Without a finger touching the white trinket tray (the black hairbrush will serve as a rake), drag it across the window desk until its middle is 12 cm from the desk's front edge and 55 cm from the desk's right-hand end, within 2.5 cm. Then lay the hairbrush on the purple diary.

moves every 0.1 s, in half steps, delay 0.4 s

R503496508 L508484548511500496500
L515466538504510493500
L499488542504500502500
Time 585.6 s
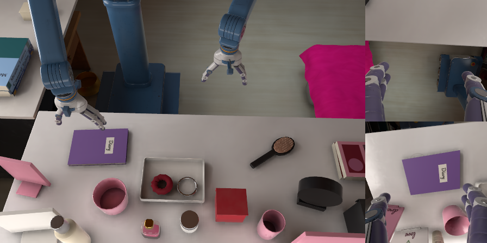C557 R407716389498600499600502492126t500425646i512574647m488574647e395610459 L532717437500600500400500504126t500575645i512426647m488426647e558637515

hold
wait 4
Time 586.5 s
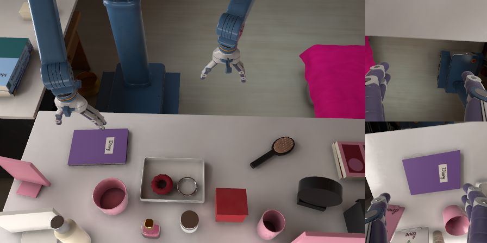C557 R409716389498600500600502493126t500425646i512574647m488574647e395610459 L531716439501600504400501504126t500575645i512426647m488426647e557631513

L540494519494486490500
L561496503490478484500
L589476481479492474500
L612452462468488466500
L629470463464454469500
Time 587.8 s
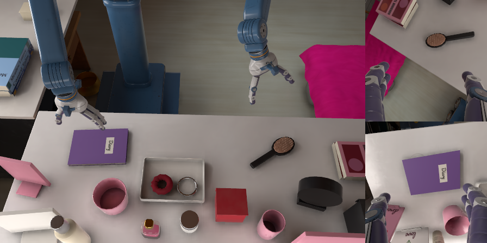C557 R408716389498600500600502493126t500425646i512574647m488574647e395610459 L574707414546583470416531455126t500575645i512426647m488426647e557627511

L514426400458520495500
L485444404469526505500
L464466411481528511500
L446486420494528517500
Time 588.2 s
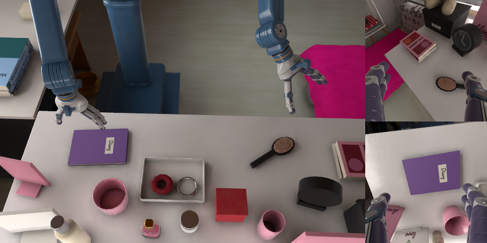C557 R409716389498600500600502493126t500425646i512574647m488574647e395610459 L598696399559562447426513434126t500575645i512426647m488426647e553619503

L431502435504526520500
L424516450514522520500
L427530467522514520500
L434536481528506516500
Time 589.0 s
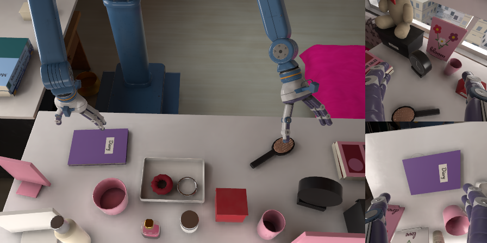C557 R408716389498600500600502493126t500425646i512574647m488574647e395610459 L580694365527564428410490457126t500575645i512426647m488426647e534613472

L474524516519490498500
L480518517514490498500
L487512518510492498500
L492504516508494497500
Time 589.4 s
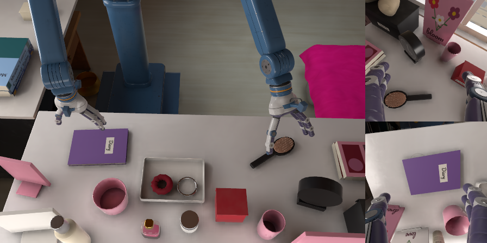C557 R409716389498600500600502493126t500425646i512574647m488574647e395610459 L571703363526578443413494452126t500575645i512426647m488426647e526616463

hold
hold
hold
R485488508 L499506515t500495500i500506500m500506500
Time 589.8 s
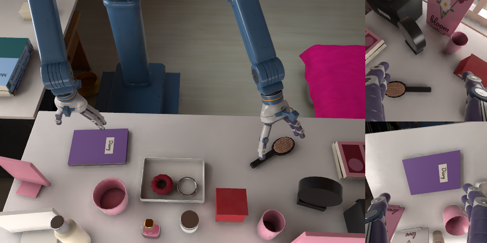C557 R409716389498600500600502493126t500425646i512574647m488574647e395610459 L568708363529583452415499447126t500575645i512426647m488426647e522618460

R463476507 L499516515t500488500i500512500m500512500
R439462506 L499522515t500488500i500512500m500512500
R423456507 L499520515t500490500i500511500m500511500
R420454508 L499520515t500493500i500511500m500511500
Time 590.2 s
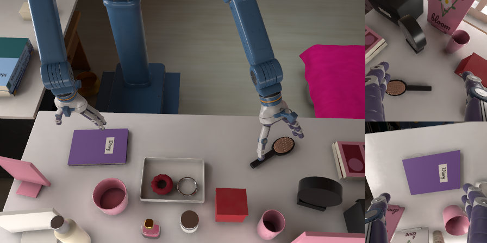C557 R409716389498600500600502493126t500425646i512574647m488574647e395610459 L568708363529583453415500447126t500575645i512426647m488426647e522618460

R428458507 L498518517t500494500i500511500m500511500
R446466505 L499518515498498499500t500495500i500511500m500511500
R464476505 L499520515t500494500i500511499m500511499
R484488505 L499520515t500493499i500511494m500511494
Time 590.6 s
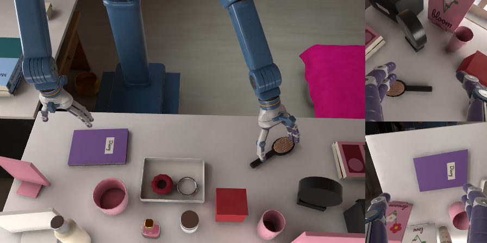C557 R397710389499600500600501493126t500425646i512574647m488574647e389603459 L568713363529584454415500447107t500563646i512439647m488439647e521622459

R496494505 L499520515t500492500i500512490m500512490
L499518515t500491499i500513485m500513485
L499516515t500491496i500511489m500511489
L501508516t500491492i500503493m500503493
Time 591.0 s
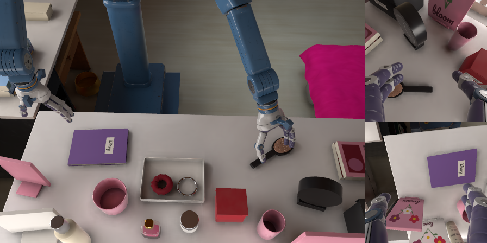C557 R384703389499600500600501493126t500425646i512574647m488574647e381596460 L568719364529583453416500446084t500555646i512454646m488454646e520627457

Lt500491489i500503497m500503497
Lt500488487i500501499m500501499
Lt500488496i500505499m500505499
Lt500501502i500501500m500501500
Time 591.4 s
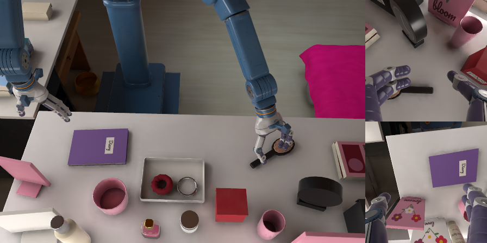C557 R384703388499600500600501493126t500425646i512574647m488574647e381596460 L568724364529583453416500446058t500544644i512469632m488469632e519631456

Lt500501499
L499490515t500501495
R503496508 Lt500497494
L500490518t500497498i500503499m500503499
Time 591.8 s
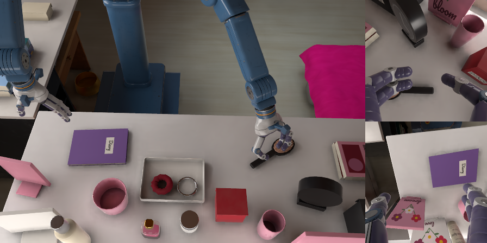C557 R384703388499600500600501493126t500425646i512574647m488574647e381596460 L568724364529583453416499447044t500532632i512471630m488471630e519631456

Lt500492499i500508498m500508498
Lt500499500i500499500m500499500
Li500497501m500497501
R502500505 L500496513
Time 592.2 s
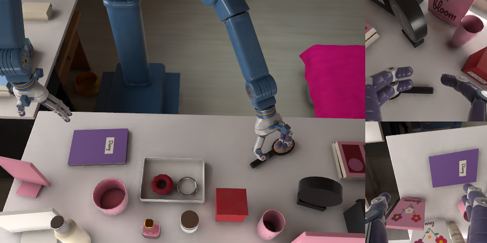C557 R384703389499600500600501493126t500425646i512574647m488574647e381596460 L568724364529583453416499446043t500531629i512471630m488471630e520630456

R502512505e487556476 L500506513e480564486
R502528505e487574476 L499522515e480578486
R502542505e488588474 L499538515e479592488
R503552504e486594473 L500548513e479604488
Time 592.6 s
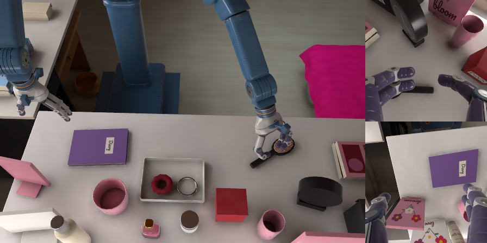C557 R384703389499600500600501493126t500425646i512574647m488574647e381596460 L568724364529583453416499446038t500528629i512473630m488473630e520630457

R501548503e486590473 L498544513e479600488
R502540505e487584476 L498536513e481592489
R501536507e488582479 L499530515e483586489
R501538507e489584477 L499534515e483590489
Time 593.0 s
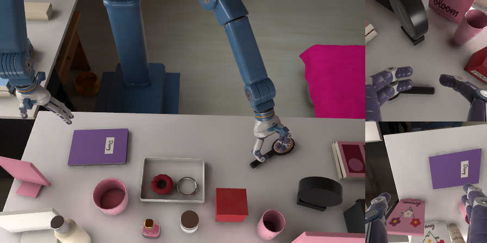C557 R384708389499600500600501493126t500425646i512574647m488574647e381602460 L568729364529583453416500446042t500530629i512471631m488471631e520636456

R502540505e487586476 L501536516e483590489
R503538504e489582477 L500534513e483588489
R503534504e488578479 L500528513e483582489
R502522505e489572481 L497516514e485572490
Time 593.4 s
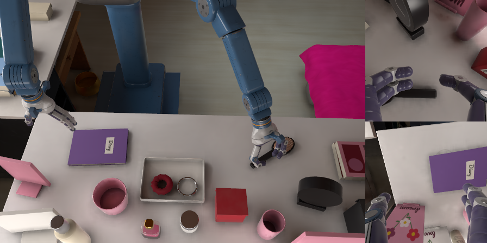C557 R384719389499600500600501493126t500425646i512574647m488574647e381613460 L568740364529583453416500446042t500530629i512471631m488471631e519648456

hold
hold
hold
L500496513
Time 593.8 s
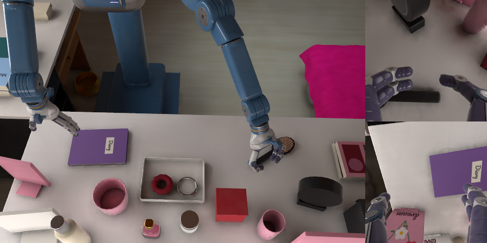C557 R384727389499600500600501493126t500425646i512574647m488574647e381621460 L568748364529583453416500446042t500530629i512471631m488471631e519655456

hold
L498502513
L497516512499500497500
L496530513
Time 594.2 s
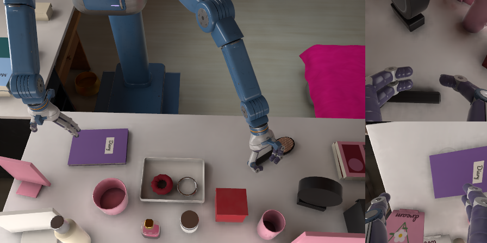C557 R384727389499600500600501493126t500425646i512574647m488574647e381621460 L568749364529583453416500446042t500530629i512471631m488471631e519655456

L496534513
L492526521503502499500
L481512540510508503500
L473500556514516507500
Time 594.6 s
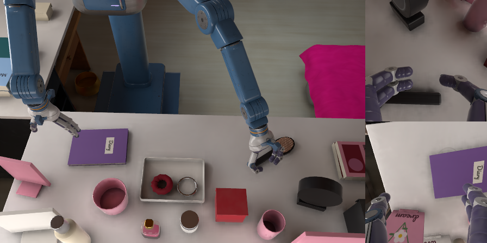C557 R384728389499600500600501493126t500425646i512574647m488574647e381621460 L567752364530583453415500447042t500530629i512471631m488471631e518659456

L468498565516522508500
L468498565516528508500
L469498563519530507500
L469498563520530505500
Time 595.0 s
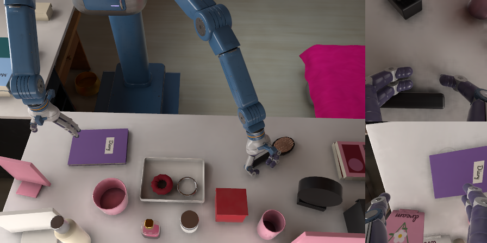C557 R384728389499600500600501493126t500425646i512574647m488574647e381621460 L565757366528585455414501449042t500530629i512471631m488471630e518660455

L469500563521528503500m500499501
L469500563519528503500
L469498563521530503500
L475488555519526503500
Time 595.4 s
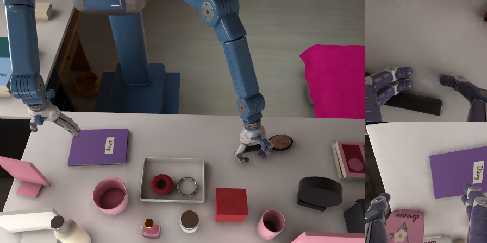C557 R384728389499600500600501493126t500425646i512574647m488574647e381621460 L557758378513591462405501469042t500530629i512471631m488471630e524649460

L488462534513516502500
L499444515505512498500
L503444513504522491500
L504462515506538483500
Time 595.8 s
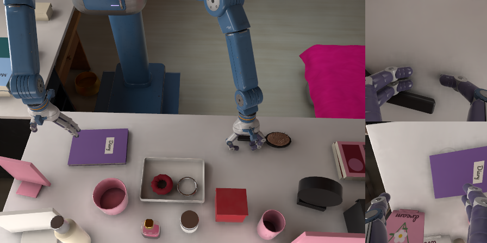C557 R384728389499600500600501493126t500425646i512574647m488574647e381621460 L550758389504596472400501491042t500530629i512471631m488471630e527643464

L500480518507552477500
L499492520509560473500
L498496521511562472500
L498496521512560475500
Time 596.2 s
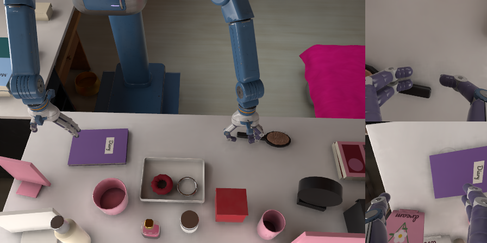C557 R384728389499600500600501493126t500425646i512574647m488574647e381621460 L549750392503597476400505506042t500530629i512471631m488471631e529637467

L497496523512562475500
L497496523514560476500
L497498523517560475500
L498498521517562475500
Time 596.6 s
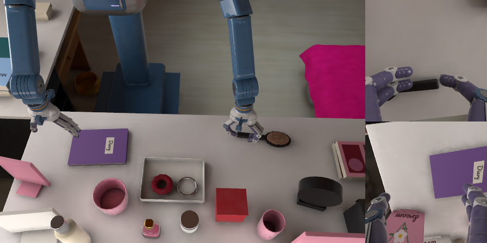C557 R384728389499600500600501493126t500425646i512574647m488574647e381621460 L548749394511597479415520548042t500530629i512471631m488471631e527635467

L497498523518560478500
L497496523520560478500
L498496523522560477500
L498496521522560477500
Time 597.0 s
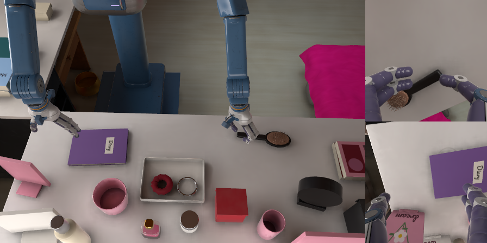C557 R384728389499600500600501493126t500425646i512574647m488574647e381621460 L548749396519597483449525582042t500530629i512471631m488471631e525633466

L498498521520554481500
L499502520519546485500
L501510516514530489500
L500514513508516493500
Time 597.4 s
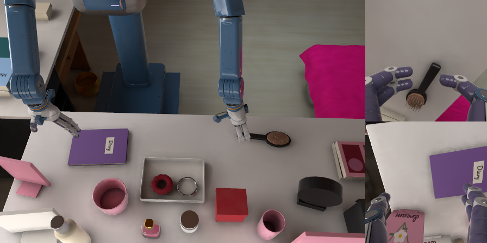C557 R384728389499600500600501493126t500425646i512574647m488574647e381621460 L547749399527595486493516598042t500530629i512471631m488471631e523632465

L501508512
hold
L501496512500500500500
hold
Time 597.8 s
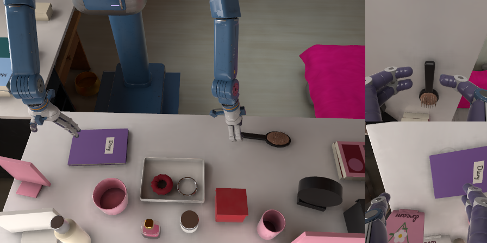C557 R384728389499600500600501493126t500425646i512574647m488574647e381621460 L547751401533594488523504597042t500530629i512471631m488471631e521633463

L502496510
hold
L505498509
L506498510500496500500
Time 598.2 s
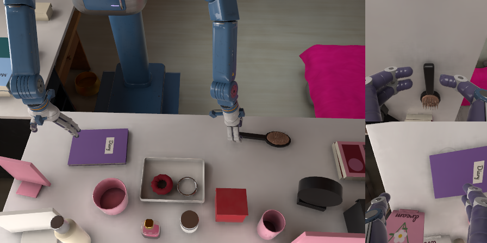C557 R384728389499600500600501493126t500425646i512574647m488574647e381621460 L547752401533594488525503597042t500530629i512471631m488471631e521633463

L511498510500494500500
L513498509501494498500
L513500509501494498500
L511500510498494499500
L511500510498494499500
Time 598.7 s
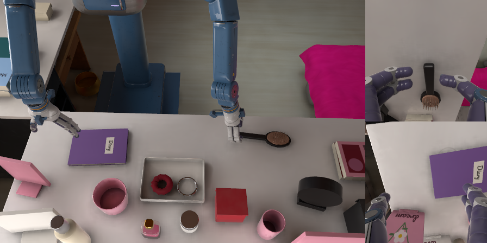C557 R384728389499600500600501493126t500425646i512574647m488574647e381621460 L547752401533594489524503597042t500530629i512471631m488471631e521633463

L513500509
L513500509501496498500
L511498510500494500500
L511498510500494500500
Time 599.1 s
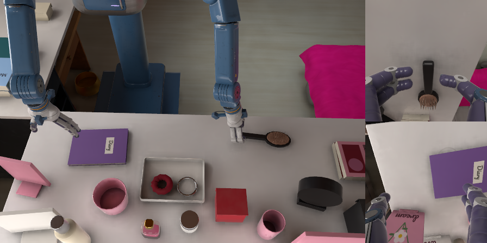C557 R384728389499600500600501493126t500425646i512574647m488574647e381621460 L550752401533594490520504598042t500530629i512471631m488471631e522635463

L512498508500494500500
L509502509
L506504510
L504506511
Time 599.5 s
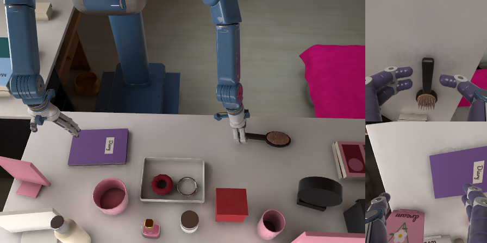C557 R384728389499600500600501493126t500425646i512574647m488574647e381621460 L552753401533594491517504599042t500530629i512471631m488471631e522636462

L502506510
L500506509
L500506509
L501508512
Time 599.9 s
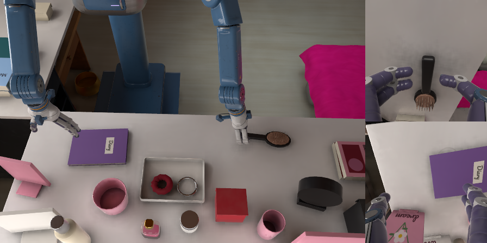C557 R384728389499600500600501493126t500425646i512574647m488574647e381621460 L553754400533594492515504599042t500530629i512471631m488471631e522637462

L501508512
L502506510
L502506510
L502506510
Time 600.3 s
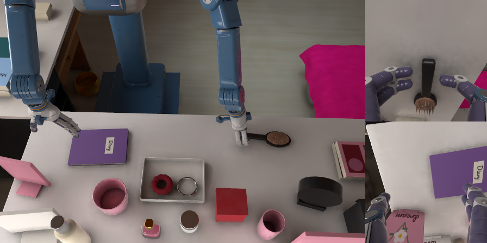C557 R384728389499600500600501493126t500425646i512574647m488574647e381621460 L553756400533594492515504599042t500530629i512471631m488471631e521639461

R502498505 L502494510
L501494512
hold
hold
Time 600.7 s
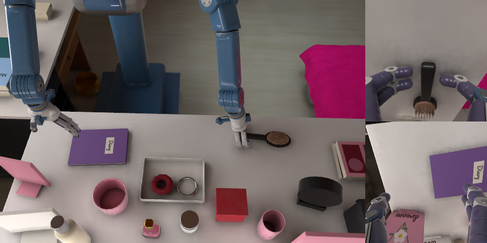C557 R384728389499600500600501493126t500425646i512574647m488574647e381621460 L553759400533594491515504599042t500530629i512472629m488471631e521641460

hold
hold
L502496510
L502494510i500500501
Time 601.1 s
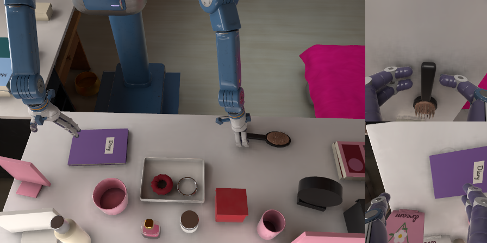C557 R384728389499600500600501493126t500425646i512574647m488574647e381621460 L553758400533594491515504599042t500530629i512471630m488471631e521640460

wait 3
Lt500495501i500505500m500505500
Lt500495500
Lt500495500i500505500m500505500
Lt500497500i500505500m500505500
Li500505500m500505500
Lt500503500i500505500m500505500
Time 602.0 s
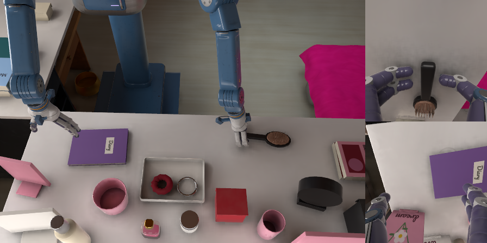C557 R384728389499600500600501493126t500425646i512574647m488574647e381621460 L553758400533594492515504599039t500528630i512473631m488472631e521640460

Li500505500m500505500
Li500505500m500505500
Li500505500m500505500
Li500505500m500505500
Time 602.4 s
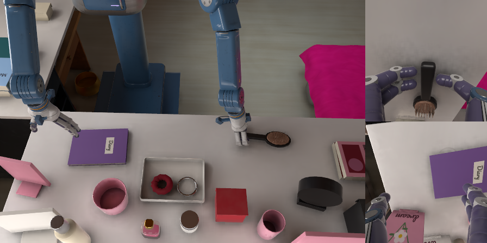C557 R384728389499600500600501493126t500425646i512574647m488574647e381621460 L553758400533594492515504599029t500524630i512478631m488478631e521640460

Li500505500m500505500
Li500505500m500505500
Li500505500m500505500
Li500505500m500505500
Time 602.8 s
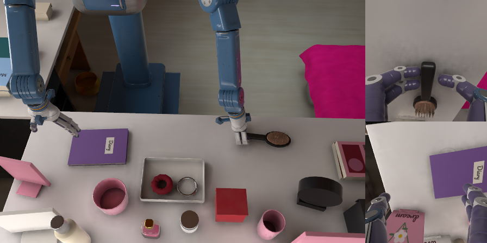C557 R384728389499600500600501493126t500425646i512574647m488574647e381621460 L553758400533594492515504599027t500528630i512484631m488484631e521640460

Li500505500m500506500
Li500505500m500506500
Lt500491498i500502498m500502498
Lt500484494i500506495m500506495
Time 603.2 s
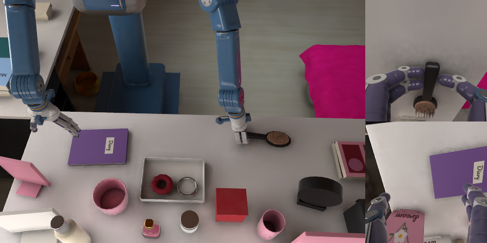C557 R384728389499600500600501493126t500425646i512574647m488574647e381621460 L553758400533594492515504599021t500528630i512490631m488490631e521640460

Lt500478490i500510492m500510491
Lt500479490i500513492m500514491
L496482507501498498500t500479490i500515491m500516490
L489458504t500480490i500516491
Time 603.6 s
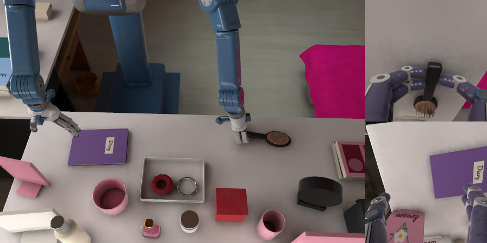C557 R384728389499600500600501493126t500425646i512574647m488574647e381621460 L553758400533594492515504599018t500527630i512492631m488492631e521640460

L477430493498498499500i500516490
L461406485496494503500m500517489
L444400473491486509500
L427412462486474520500
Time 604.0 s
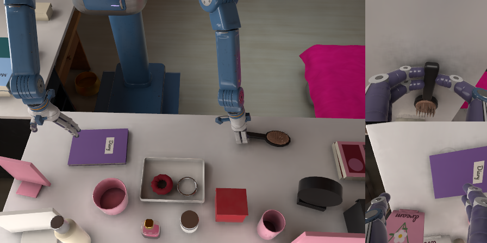C557 R384728389499600500600501493126t500425646i512574647m488574647e381621460 L553757400533594492514503599016t500523630i512491631m488490632e521640460

L414426453481464531500
L407438448478458536500
L406444443479454539500
L406446443482454542500
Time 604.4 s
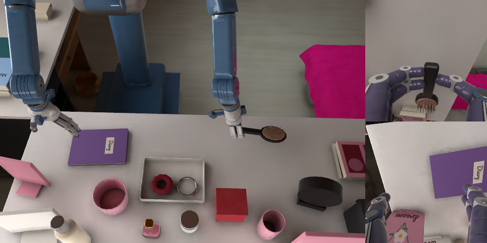C557 R384728389499600500600501493126t500425646i512574647m488574647e381621460 L541737393528595489504511599016t500523630i512491631m488490632e517626463

L403448444483454543500
L401448443484454546500
L401450443489456546500
L401452443491458545500
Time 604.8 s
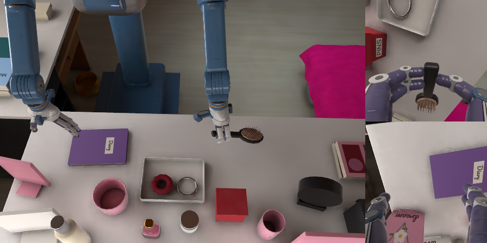C557 R384728389499600500600501493126t500425646i512574647m488574647e381621460 L521725380507598480469521593016t500523630i512491631m488491632e509621462

L398462441493462541500
L393474436497470534500
L392490438497480523500
R500498504 L399512448499492511500
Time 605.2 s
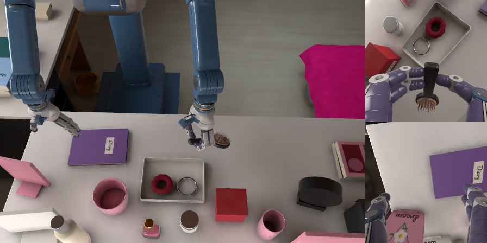C557 R384728389499600500600501493126t500425646i512574647m488574647e381621460 L500715366485594471437513576016t500523630i512491631m488491632e500620459

L410526465502498505500
L435526484503500504500
L463516498
L483512512
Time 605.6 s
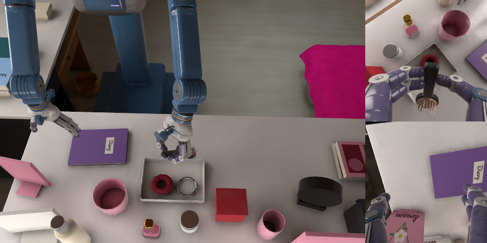C557 R384728389499600500600501493126t500425646i512574647m488574647e381621460 L479713352474591467424503565016t500523630i512491631m488491632e488628452

hold
hold
hold
L504534524501498498500
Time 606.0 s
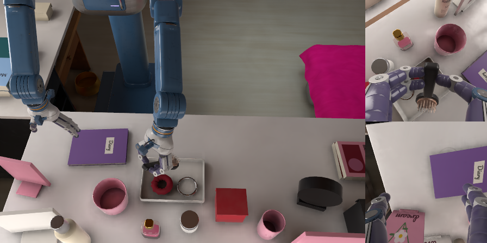C557 R383728389499600500600501493126t500425646i512574647m488574647e380621460 L469715347473590467424502565016t500523630i512491631m488491632e482636448

L509552522499498497500
L507560526499498497500
L502552528
L498530532502500501500
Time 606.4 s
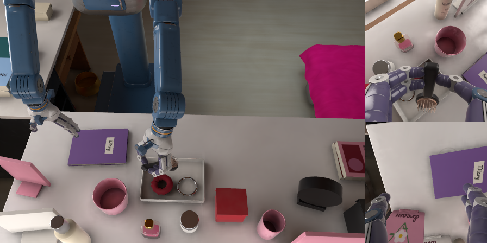C557 R384728389499600500600501493126t500425646i512574647m488574647e380621460 L470716346474590465424503565016t500523630i512491631m488491632e482636448

L499508538500500500500
L499500553
L496502567
L495502578
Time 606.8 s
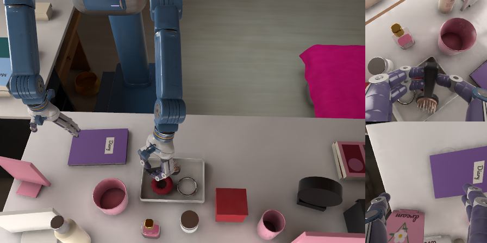C557 R384728389499600500600501493126t500425646i512574647m488574647e380621460 L470724347475589463424505564016t500523630i512491631m488491632e482638448

L495498578499500502500
L496500581
L497498579
L496498581
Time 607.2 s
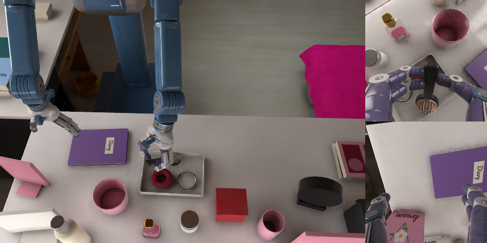C557 R384728389499600500600501493126t500425646i512574647m488574647e380621460 L470725358476589462423506564016t500523630i512491631m488491631e483626452

L496500581
L493500581
L493500581
L493502568
